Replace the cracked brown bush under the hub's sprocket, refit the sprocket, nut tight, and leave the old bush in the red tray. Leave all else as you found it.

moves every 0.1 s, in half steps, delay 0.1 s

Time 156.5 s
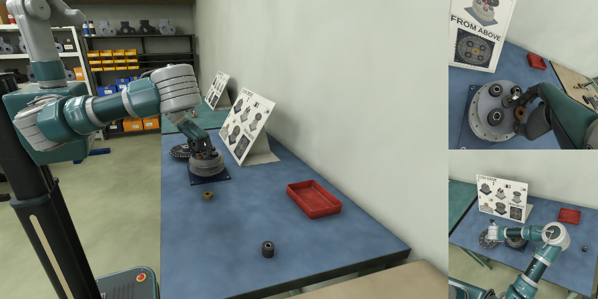C524 R473595449500600500593500464033t515521624i524570626m506570625r490540566l478539559e471522382

Rt501510498i499496499m500496499
Rt501511498m500494499r500500497l501500497
Rt501511498i499495499r500500497
R497502499t501512497m500496498r500500497l500500498
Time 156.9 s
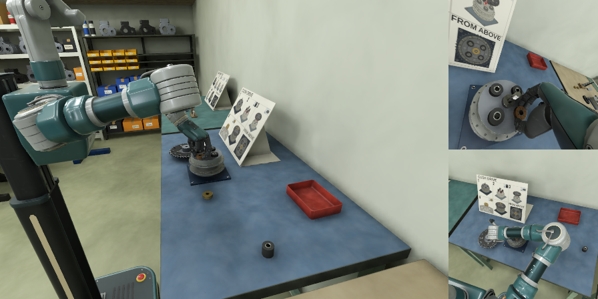C524 R473595449500600500593500464024t515527624i523566625m506566625r490540563l479539557e471522382

Rt501513497i500495499m500495498r500500497l500500498
R498498501t501514497i500494499m500494498r500500497l500500498
R498486501t501514496l500501498
R496474502
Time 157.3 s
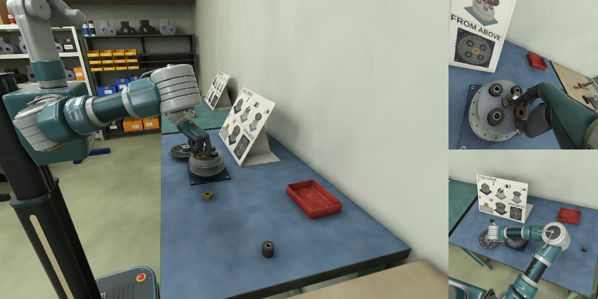C524 R473595449500600500593500464023t515528624i524566625m506566625r490540560l479540554e471522382

R494464501t501514496i499493498m500492498r500501498l500501498
R496460500
R500460500
R507462497501502497500r500501499l500501499
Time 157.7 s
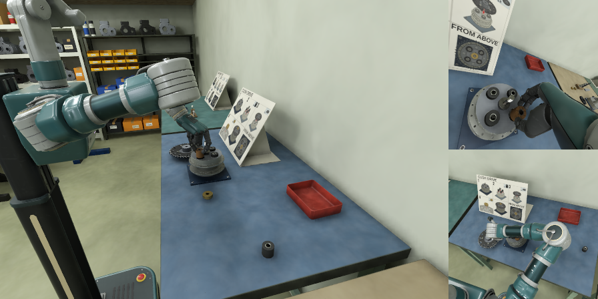C524 R473587449500600500593500464023t515529624i524566625m506566625r490541557l478541552e470517381

R528470490501504493500
R553476481502504488500
R577486471503506486500r499501499
R591492465503506481500
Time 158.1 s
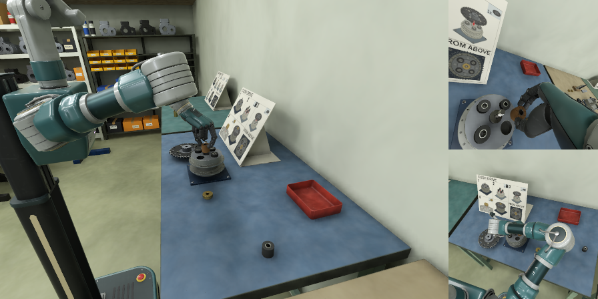C524 R481582446505600501593496462023t515528624i524566625m506566625r490542557l478542551e469516377

R601498461504506479500
R601500462504504479500
R601504462504504479500
R601506462504504479500
